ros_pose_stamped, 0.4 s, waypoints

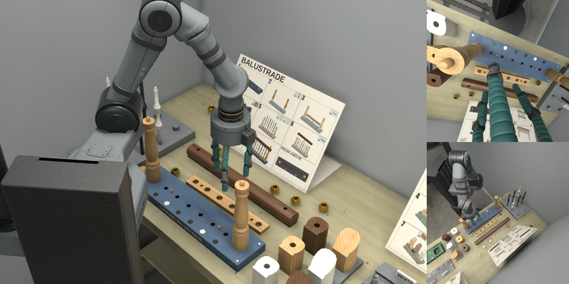R 243 -292 1063, -1 1 -100, -36 93 1, 78. Base. Camera -885 -385 2083, 78 9 -63, 11 -99 -1
pose: {position: {x: 0.2434, y: -0.2917, z: 1.0626}, orientation: {x: 0.185, y: -0.983, z: -0.007, w: 0.002}}
gripper: {position: 0.0777}
base: {forward: 0.0000, left: 0.0000, turn_left: 0.000}

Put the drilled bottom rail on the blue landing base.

pose: {position: {x: 0.3191, y: -0.2710, z: 0.9406}, orientation: {x: 0.413, y: -0.911, z: -0.003, w: 0.001}}
base: {forward: 0.0001, left: 0.0001, turn_left: 0.000}
